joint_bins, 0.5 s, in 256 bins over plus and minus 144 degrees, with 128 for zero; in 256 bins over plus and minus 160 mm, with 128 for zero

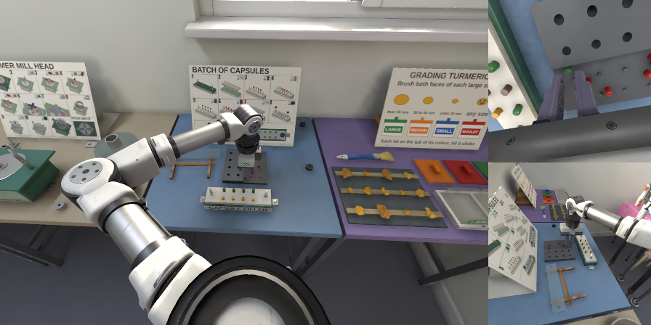R joints -60 87 93 115 94 89 34, 686 15 44, 0 0 -100, 100 0 0, 15. Torso joints 616. Base. Camera 248 4 604, 65 3 -76, 5 -100 0

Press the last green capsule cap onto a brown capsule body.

128 127 130 128 130 127 128 35 128 128 128 128
